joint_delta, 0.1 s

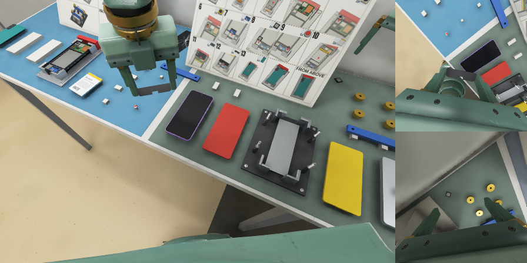R joints 109 65 -97 67 -124 112 -163, 536 -535 935, -2 1 -100, -79 -61 1, 104. L joints 135 18 -115 105 142 -84 107, 454 53 984, 0 0 -100, 12 -99 0, 67. Torso joints 242. Base. Camera 176 -7 1259, 51 -5 -86, -11 -99 0

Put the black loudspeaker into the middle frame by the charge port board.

R449482513475521440523500 L500500500499501499499496 B500500500
